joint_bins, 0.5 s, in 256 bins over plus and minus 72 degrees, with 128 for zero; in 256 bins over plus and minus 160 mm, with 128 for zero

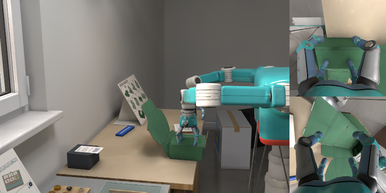R joints 65 65 -62 105 106 -64 -33, 454 -187 867, -3 52 -86, 18 84 50, 96, tips 0 -55 123, 54 0 123, 0 54 123, -54 0 123. L joints 90 46 -86 103 92 -76 -61, 445 131 846, 0 -1 -100, 71 70 -1, 85, tips 0 52 123, 52 0 123, 0 -47 124, -47 0 124. Torso joints 368. Base. Camera 280 1746 1410, 22 -95 -21, -98 -22 -1

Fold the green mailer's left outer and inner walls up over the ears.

100 100 150 62 183 119 93 195 128 128 128 128 128 128 128 128 128 128 128 128 128 128 128 128 128 128 128 176 128 128 128 128 128 128 128 124 128 124 128 128 128 128 128 128
